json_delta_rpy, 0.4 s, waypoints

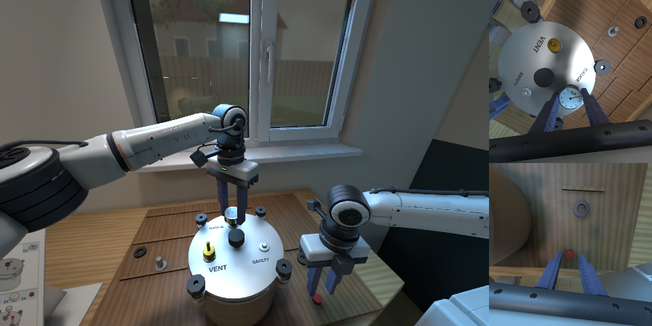R 392 -218 61, 0 0 -100, 0 -100 0, 38. L 519 -4 199, 0 0 -100, 64 77 0, 49. Base. Camera 162 -7 515, 91 -7 -41, -8 -100 0

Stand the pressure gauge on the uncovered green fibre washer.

{"right": {"position": {"x": 0.2, "y": 0.1, "z": -0.2}}, "left": {"position": {"x": 1.2, "y": -0.8, "z": -0.8}, "rotation": {"roll": 0.0, "pitch": -0.1, "yaw": 12.8}, "grip": 0.46}, "base": {"forward": 0.0, "left": 0.1, "turn_left": 0.0}}
